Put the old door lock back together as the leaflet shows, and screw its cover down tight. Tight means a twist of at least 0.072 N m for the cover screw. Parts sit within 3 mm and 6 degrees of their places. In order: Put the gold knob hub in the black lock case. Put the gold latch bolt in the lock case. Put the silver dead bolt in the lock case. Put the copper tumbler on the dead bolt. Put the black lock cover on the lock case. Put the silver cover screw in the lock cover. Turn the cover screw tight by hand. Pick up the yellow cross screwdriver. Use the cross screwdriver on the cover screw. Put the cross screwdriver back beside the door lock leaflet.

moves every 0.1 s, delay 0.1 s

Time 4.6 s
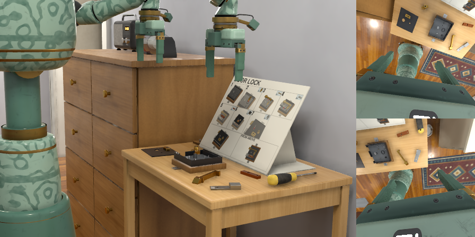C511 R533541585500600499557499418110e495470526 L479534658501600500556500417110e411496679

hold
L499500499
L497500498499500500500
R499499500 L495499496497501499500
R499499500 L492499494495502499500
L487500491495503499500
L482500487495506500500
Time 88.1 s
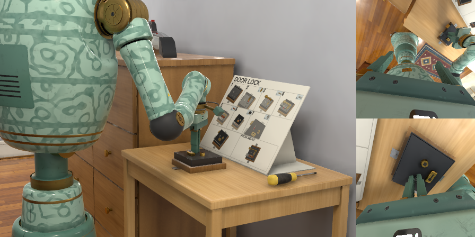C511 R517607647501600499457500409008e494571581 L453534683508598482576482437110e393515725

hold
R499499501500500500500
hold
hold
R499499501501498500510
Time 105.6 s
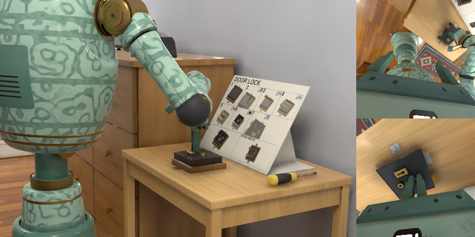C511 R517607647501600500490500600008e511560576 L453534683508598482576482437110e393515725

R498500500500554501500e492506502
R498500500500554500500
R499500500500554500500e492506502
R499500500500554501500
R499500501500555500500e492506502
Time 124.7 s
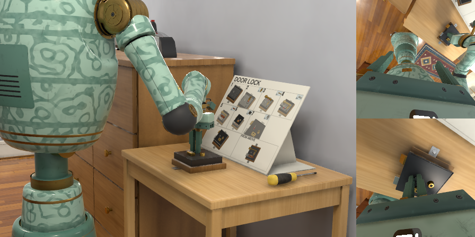C511 R517607647501600499581499441008e502567578 L453534683508598482576482437110e393515725

R499499500500555501500e489507504
R498499500500554501500
R498499500501555500500e488507504
R498499501501553500500
R499499501500542500500e490505505
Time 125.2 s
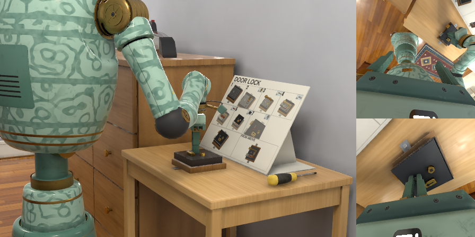C511 R517607647501600500490500400008e496570580 L453534683508598482576482437110e394515725

R500499501500528500500
R500499500501518500500
R500499500501512500500
R500499500500507500500
hold
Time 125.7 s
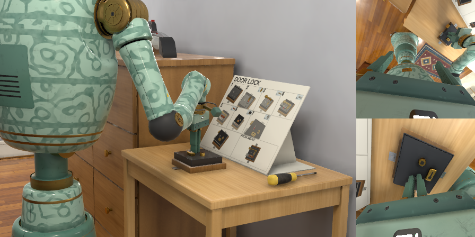C511 R516607647501600500450500414008e494571581 L453534683508598482576482437110e393515725

hold
R500500500500500500510
R500500500500500500507
hold
hold
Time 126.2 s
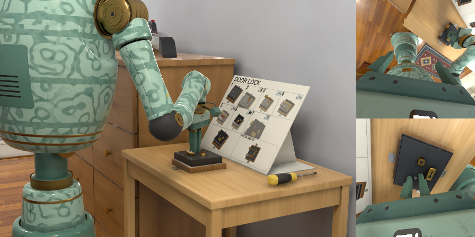C511 R516607647501600500449500414015e494571581 L453534683508598482576482437110e393515725

R499498500
R500490500e511495497
R501482499500498500500e526487493
R503476497501490502500e538478487
R506474493502480504500e543470483
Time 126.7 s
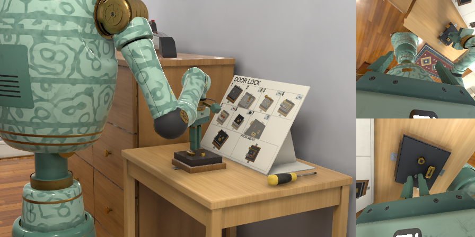C511 R517603647501600500450500414015e499569580 L453534683508598482576482437110e393515725

R510480488502471506500e540466480
R513488485502465507500e526474482
R515494483501461508500e512485488
R516498482500461508500e506491493
R516500481499461507500e509489496
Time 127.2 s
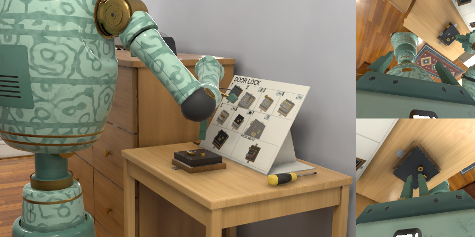C511 R523594640489599499510500401015e516554571 L453534683508598482576482437110e393515725

R517500481498461506504e515484496
R518499481497461506500e520478497
R518499480496460506505e520477499
R518499480495460505500e519477500
R518499479494461504505e516479501
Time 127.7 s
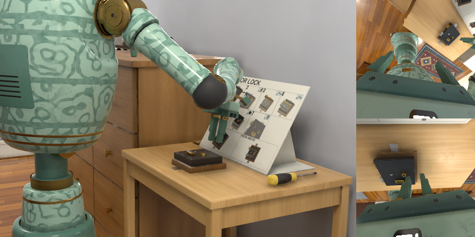C511 R533594629483597482575500434024e525544570 L453534683508598482576482437110e393515725

R519498480494461503500e513480501
R521499480493461502505e510484500
R521499480493461501500e508485498
R521499481493461500505e504490494
R522499481493461499500e497498491
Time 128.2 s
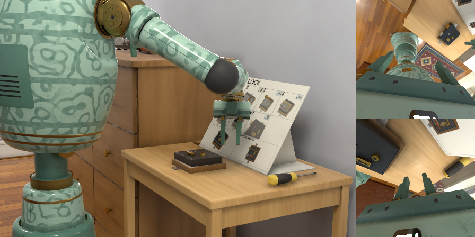C511 R543594620498593463600500494034e530536569 L453534683508598482576482437110e393515725

R522499482493461498505e491505487
R523499483494460497500
R522499484494460496505
R522499484495461494500
R523499484496461493505
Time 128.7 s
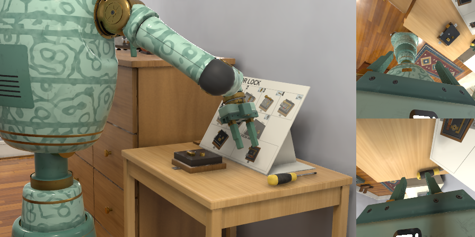C511 R557593610534587464572501569049e524537558 L453534683508598482576482437110e393515725

R523499485496461493500
R522498488497461493505e485475465
R521498489499461492500
R520498489500462492503e469486464
R517498491501465493500e463499470
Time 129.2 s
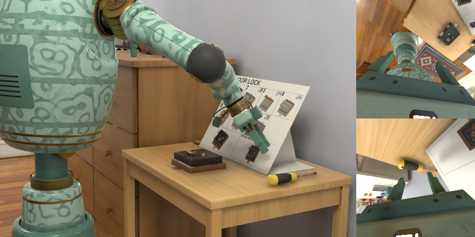C511 R569593603560579495508501600062e514525539 L453534683508598482576482437110e393515725

R514500492501469493500e462507476
R513502492502472494500e470503482
R511504492503474495500e481497488
R510511493503476495500e491495493
R509517493503479495500e500495498
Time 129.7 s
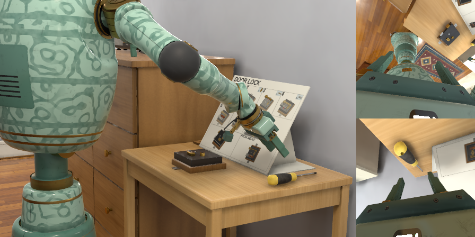C511 R576594600561574528458501591062e502525531 L453534683508598482576482437110e393515725

R506516496503487497500e503499501
R502513498
R500508499
R500504499500500500500
hold
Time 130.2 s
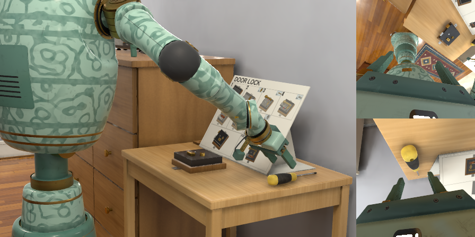C511 R578602598557570542440501580062e503526531 L453534683508598482576482437110e393515725

hold
hold
hold
R499500500
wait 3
R500508500
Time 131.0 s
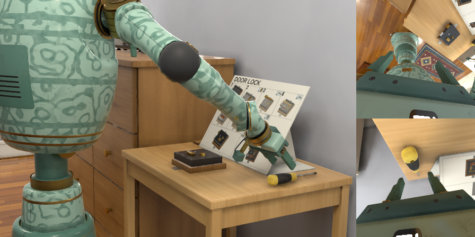C511 R578603598557570542440501580062e503526531 L453534683508598482576482437110e393515725

R500516501500500500493
R500521502
R499522501501500500490
R499517500
R500511500
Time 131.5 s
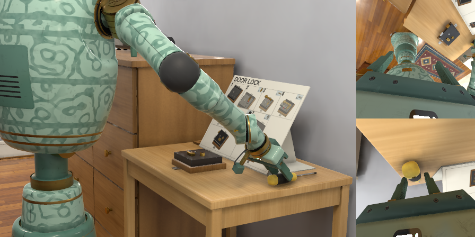C511 R578613599557570543440500580044e503533535 L453534683508598482576482437110e393515725

R500505500
hold
hold
R499499500500500500460
R499499500500500500460
R500500500500500500467
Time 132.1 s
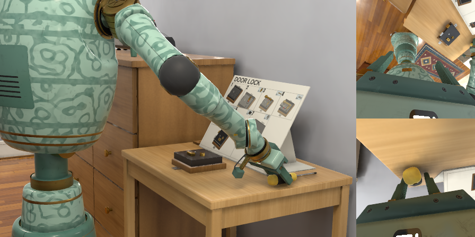C511 R578614599557570543440500580033e503534535 L453534683508598482576482437110e393515725

hold
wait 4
R500491500
R500480500
R500467499
R500457499499501501500e500472488
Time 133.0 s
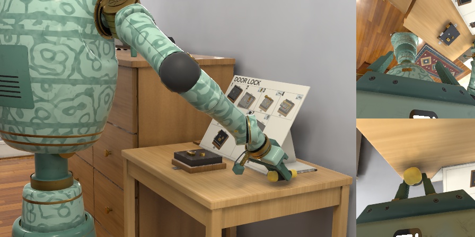C511 R578609599557570542440500580033e504528533 L453534683508598482576482437110e393515725

R500453498496507506500e501472490
R499453497492513513500e505480496
R496454498490518519500e512487503
R492456500490520523500e521492511
R487458505491521526500e529495518
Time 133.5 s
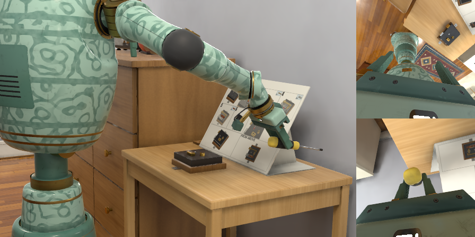C511 R577584597547586521459500591033e508518532 L453534683508598482576482437110e393515725

R481460510493522527500e533494523
R475463517495522527500e535490527
R470468523496522527500e533486527
R466476529499522527500e528487525
R463483533502522527500e523491524
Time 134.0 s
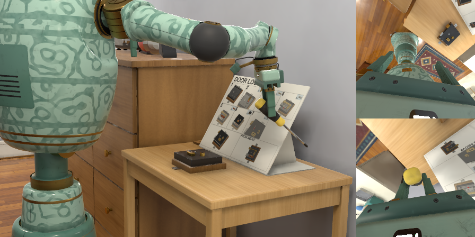C511 R566566604509600501496499600033e522514542 L453534683508598482576482437110e393515725

R461489535504522527500e517496520
R461493536506522527500
R461495537509523526500
R462496539511523525500
R462496540512521522500
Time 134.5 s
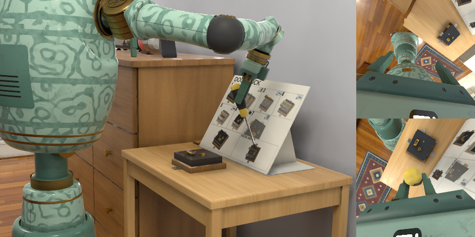C511 R545561622463592514537500593033e529511551 L453534683508598482576482437110e393515725

R463495540512518519500
R465496538508512512500
R467499534
R474503527502502501500
R482508519
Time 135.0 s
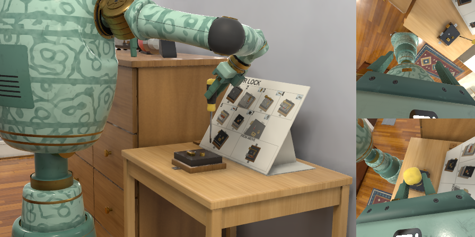C511 R525560642447576538559500581033e531511553 L453534683508598482576482437110e393515725

R491511510
R497511504
R499508501
R500504500
R500501500
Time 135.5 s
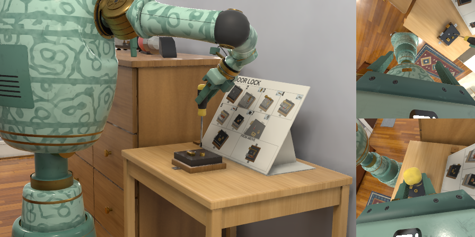C511 R520565648447575540560500580033e534508557 L453534683508598482576482437110e393515725

hold
hold
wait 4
R498500500
R496500500
R495501499
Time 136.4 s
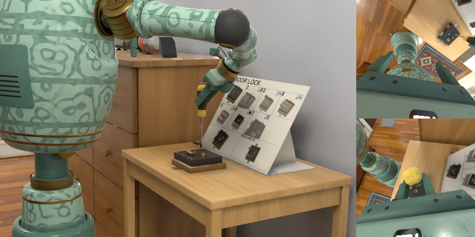C511 R519566648447575540560500580033e534508557 L453534683508598482576482437110e393515725

R495501499
R495500500
R495500500
R495501500
R495501500
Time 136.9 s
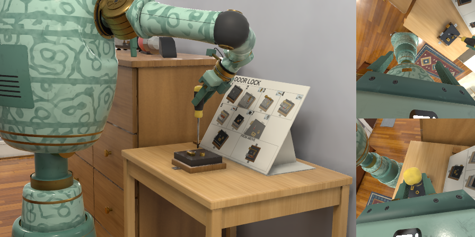C511 R517567648447575540560499580033e533508556 L453534683508598482576482437110e393515725

R496501500
R497503500
R498504499
R499503499
R499503500
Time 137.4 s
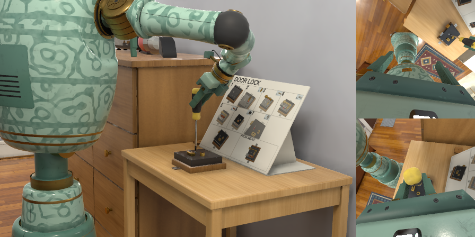C511 R515568648447575540560500580033e533508557 L453534683508598482576482437110e393515725

R500503500
R500502500
R500502500
hold
R500499500
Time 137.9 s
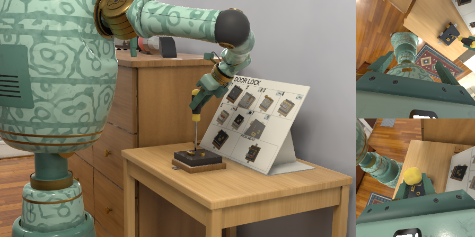C511 R515570648447575540560500580033e534507557 L453534683508598482576482437110e393515725

hold
hold
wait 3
R499500499
R499502499
R500503500500502500500
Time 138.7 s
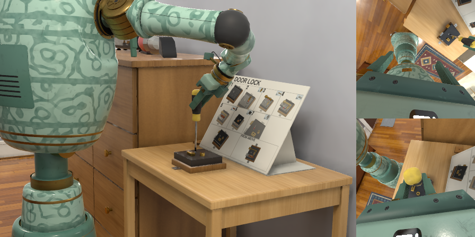C511 R515570648447575540560499580033e533508557 L453534683508598482576482437110e393515725

R500503500499507500500
R500504500499512499500
R500503500500514500500
R500503499500514500500
R500502499500514500500
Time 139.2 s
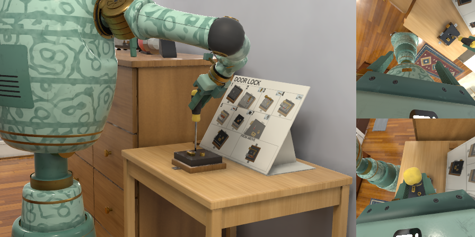C511 R515570648454575547571499570033e530513552 L453534683508598482576482437110e393515725

R500502500500514500500
R500503500499514500500
R500503500499515500500
R501503500500515500500
R501503499500514501500
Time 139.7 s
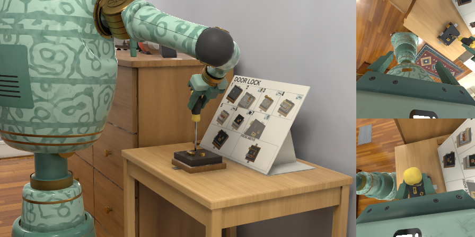C511 R515570648470575559589499546033e521520544 L453534683508598482576482437110e393515725

R501503500499514501500
R500503500499514500500
R500503500499510500500
R500503499499507501500
R500503499499506501500
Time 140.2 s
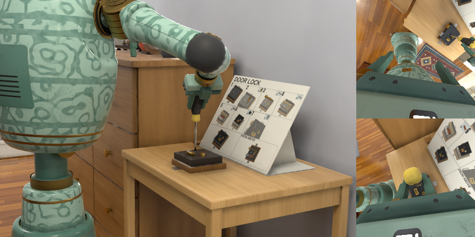C511 R516570648483575564596499526033e518522541 L453534683508598482576482437110e393515725

R500504499499505500500
R500499500500500500500
hold
hold
hold
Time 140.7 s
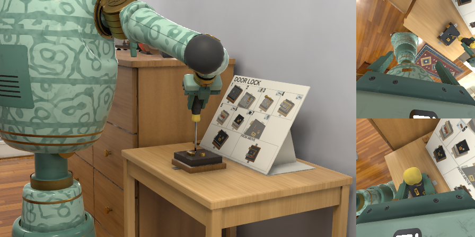C511 R516570648485575564597499523033e518522541 L453534683508598482576482437110e393515725

hold
R500496500
R500493500
R499491500
R499494499e496506499
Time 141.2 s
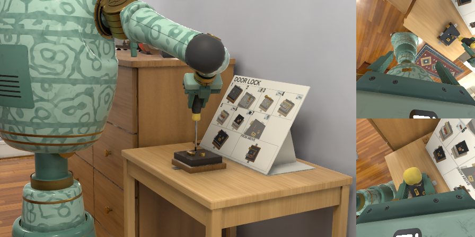C511 R516568648486575564597499523033e517522541 L453534683508598482576482437110e393515725

Re495510500
R500498500
hold
hold
hold
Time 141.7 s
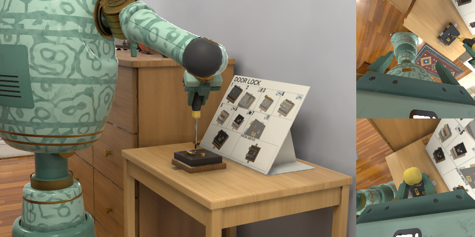C511 R516567648485575565597499523033e516524541 L453534683508598482576482437110e393515725

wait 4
R502491499
R505484497
R510485490
R517490483e486506492
R527495475499498500500e481515491
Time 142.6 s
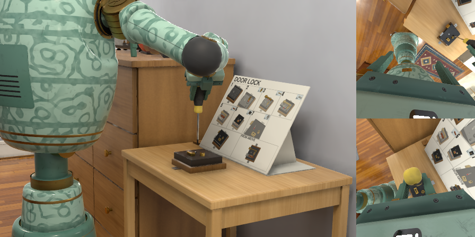C511 R519561645485575564597499523033e513524538 L453534683508598482576482437110e393515725

R535499469497495499500e487510494
R535502466490487496500e506496503
R533503465483478493500e523483511
R532503467481472491500e529476514
R531503468481471489500e526479515
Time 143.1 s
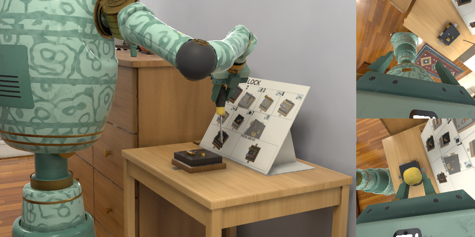C511 R535561630479584550591498542033e514524539 L453534683508598482576482437110e393515725

R531502468482471486500e521486516
R533501468483471484500
R534503468484471482500
R535505469486471480500
R535509471489471479500
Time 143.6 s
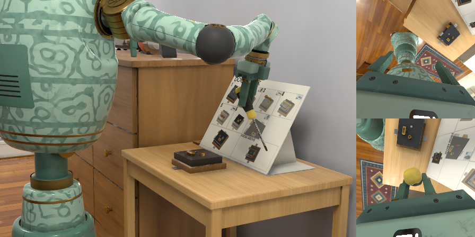C511 R553563613487599510556499583033e524516545 L453534683508598482576482437110e393515725

R534513472492471478500
R532518476494471477500
R528524480496472477500e470538490
R524529486499472476500e461544491
R519533491501471476500e452549494
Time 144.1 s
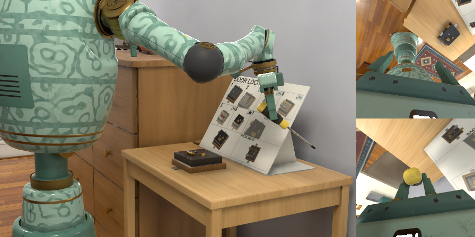C511 R573573599529596501499499600033e511534541 L453534683508598482576482437110e393515725

R514535496504471476500
R509536500506471477500
R505539503508472478500
R502541505509475480500
R501544503507484487500e486501496
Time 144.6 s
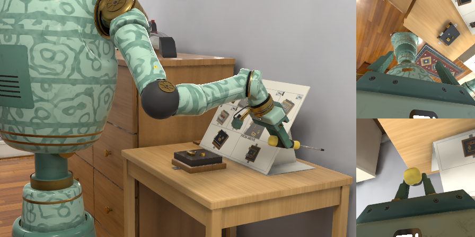C511 R578593599555576534448499585033e487551540 L453534683508598482576482437110e393515725

R500546500503494494500e505492495
R499537499e511492497
R498526500e510494499
R498517500e509496500
R499512499e506497500
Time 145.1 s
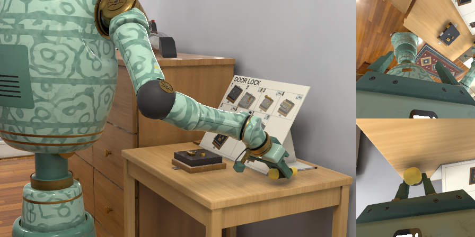C511 R579612599557570543440500580033e491548539 L453534683508598482576482437110e393515725

hold
hold
hold
R500501500500500500513
hold
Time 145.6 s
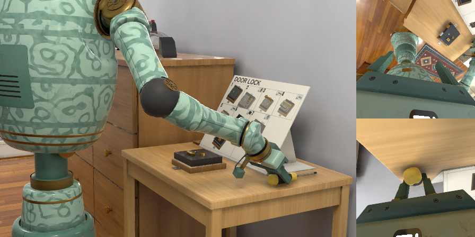C511 R579614599557570543440500580040e492547539 L453534683508598482576482437110e393515725

hold
hold
R499495500500500500505
R499487500e504489493
R499477499500500500505e507479487
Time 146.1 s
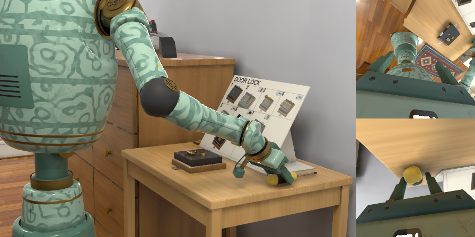C511 R578612599557570543440500580051e492545537 L453534683508598482576482437110e393515725

R498467498e506473484
R494461497500500500505
R490460495
R488466494500500500504
R490476495
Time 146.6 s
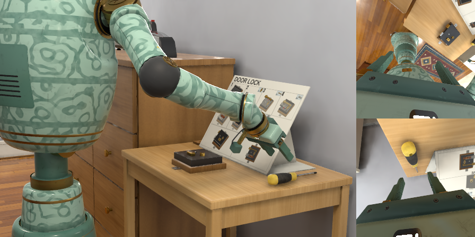C511 R575593597557570543440500580065e491532529 L453534683508598482576482437110e393515725

R494486496
R497494498
hold
hold
hold
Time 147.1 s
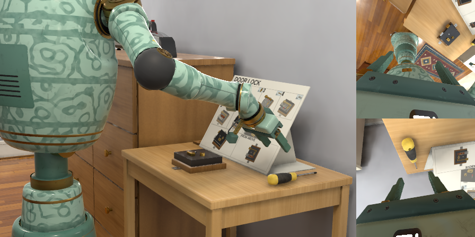C511 R573589596557570543440500580065e489530527 L453534683508598482576482437110e393515725

hold
hold
hold
hold
hold
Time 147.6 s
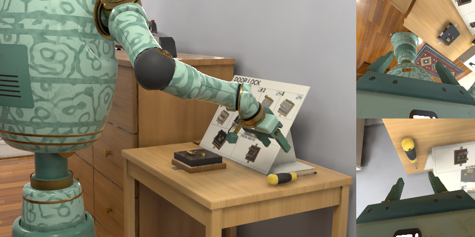C511 R573589596557570543440500580065e489530527 L453534683508598482576482437110e393515725

done
